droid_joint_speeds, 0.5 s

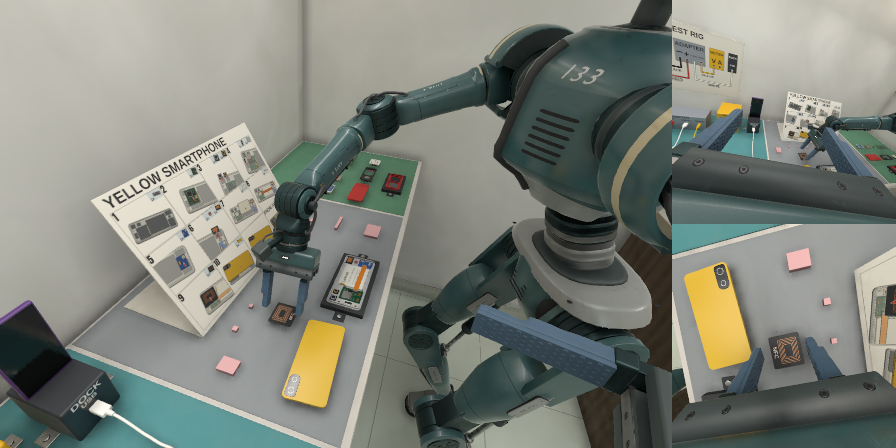R joints 70 4 -96 63 -98 54 -17, 509 89 42, 8 35 -93, 97 -23 0, 59. L joints -18 29 66 124 -70 75 -38, 334 427 369, 86 -50 -7, -50 -86 5, 110. Torso joints 408. Base. Camera 412 519 546, 1 -82 -58, -100 -5 6

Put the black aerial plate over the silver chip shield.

[-0.07, -0.04, -0.02, -0.10, -0.01, -0.06, -0.06, 0.46, 0.00, 0.00, 0.00, 0.00, 0.00, 0.00, 0.00, 0.00, 0.000, 0.000, 0.000, 0.000]
